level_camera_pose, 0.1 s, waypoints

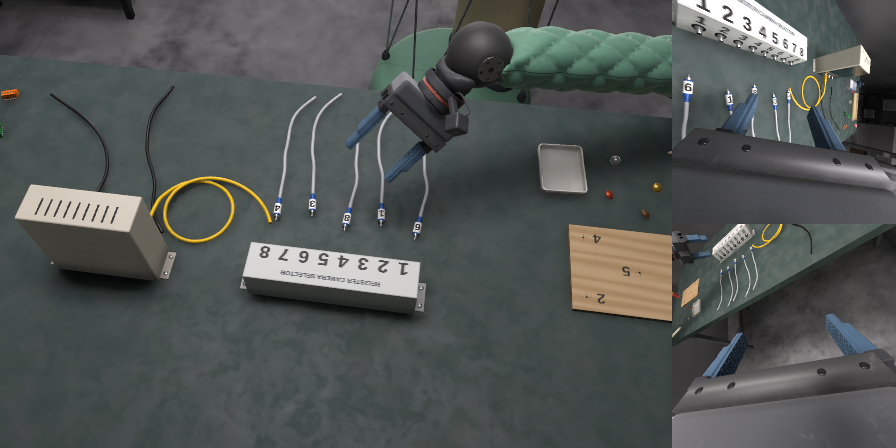R -206 690 1189, 4 61 -79, -94 29 18, 110. L 36 760 574, -69 63 -35, -72 -62 32, 70. Camera 901, -2 86 52, 100 3 0
R449672547504561421406529518110 L509690394431563465428438532070

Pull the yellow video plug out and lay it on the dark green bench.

L498690393431564465427439532070
